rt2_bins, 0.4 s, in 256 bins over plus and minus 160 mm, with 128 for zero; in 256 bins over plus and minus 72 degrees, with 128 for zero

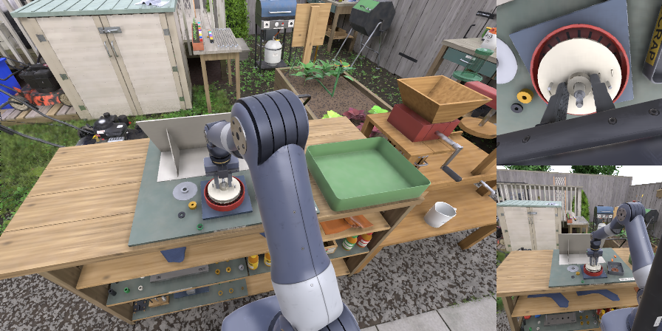R 549 111 88, 0 1 -100, -1 -100 -1, 33. Base. Camera 21 136 690, 70 -15 -70, -22 -98 0

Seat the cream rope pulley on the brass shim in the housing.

0 127 128 126 128 128 128 155 128 128 128
